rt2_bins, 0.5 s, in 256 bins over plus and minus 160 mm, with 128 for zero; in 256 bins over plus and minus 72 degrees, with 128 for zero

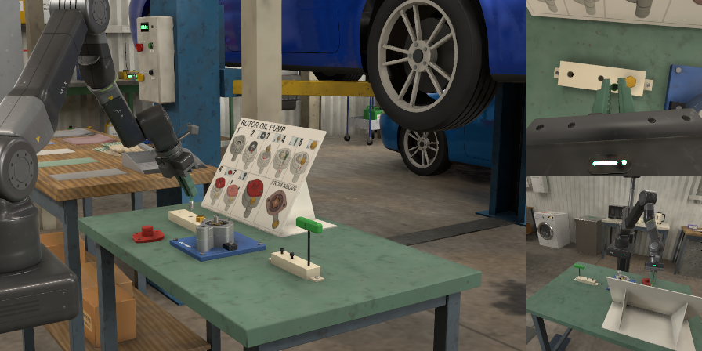R 620 363 903, 47 11 -88, 22 -97 -1, 10. Base. Camera -172 -1338 1298, 51 84 -19, 86 -52 -1

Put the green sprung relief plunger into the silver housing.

0 96 37 149 127 129 101 255 128 128 128
